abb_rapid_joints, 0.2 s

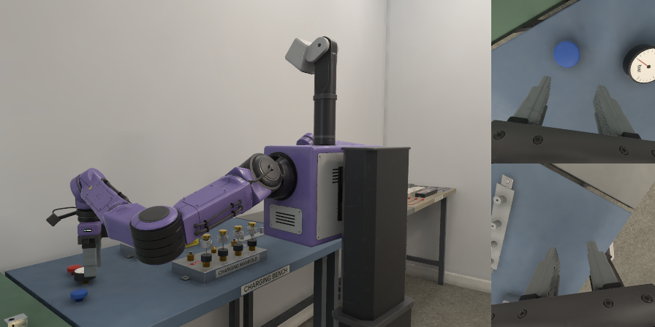R joints 135 87 58 127 57 124 44, 377 -344 182, 0 0 -100, -73 -68 0, 38. L joints 150 111 39 107 -60 -127 -71, 378 530 80, 0 -1 -100, 87 -49 1, 58. Torso joints 748. Base. Camera -563 855 405, 74 -67 -6, -67 -74 0
T_ROB_R: MoveAbsJ [135.4,87.5,58.1,127.4,56.8,123.7,44.3], vmax, fine, tool0;
T_ROB_R: g_MoveTo 38.2;
T_ROB_L: MoveAbsJ [149.7,110.8,39.1,107.1,-60.0,-126.6,-70.8], vmax, fine, tool0;
T_ROB_L: g_MoveTo 58.0;
Set_torso [748.1];
Set_base [0.0,0.0,0.0];

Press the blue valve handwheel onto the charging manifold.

T_ROB_R: MoveAbsJ [135.4,87.5,58.0,127.4,56.7,123.7,44.2], vmax, fine, tool0;
T_ROB_L: MoveAbsJ [150.1,110.6,36.8,100.4,-65.0,-121.4,-70.3], vmax, fine, tool0;
Set_base [0.1,0.0,0.0];
